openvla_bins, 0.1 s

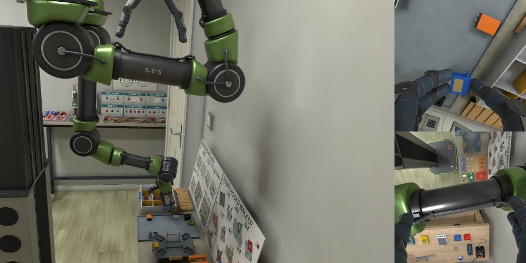R -106 -232 736, -8 95 30, 98 2 20, 126, tips 0 -75 146, 12 74 147, -12 74 147. L -138 343 1417, 7 94 34, -50 -26 82, 22, tips 0 20 145, 12 -18 147, -12 -20 146. Base. Camera 1625, 8 -95 -30

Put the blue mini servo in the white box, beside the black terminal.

128 128 128 128 128 128 255 128 128 128 128 128 128 128 128 128 123 126 132 126 97 116 14 128 128 128 128 128 128 128 128 128 128 128 128
